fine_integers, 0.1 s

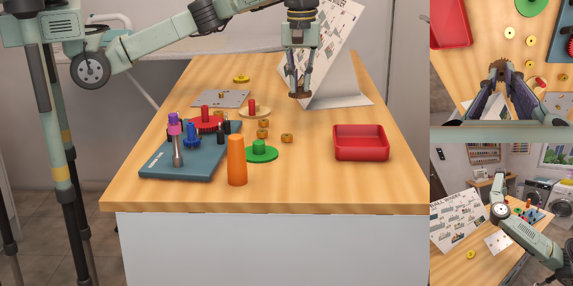R 703 -364 118, -1 0 -100, -88 48 1, 15. Base. Camera 253 -1434 473, 20 90 -40, 97 -24 -6
70281,-36430,11802,15937,-26953,-90,1513,0,0,0

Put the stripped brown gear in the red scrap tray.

71708,-36468,11611,15979,-27042,19,910,1,-4,1
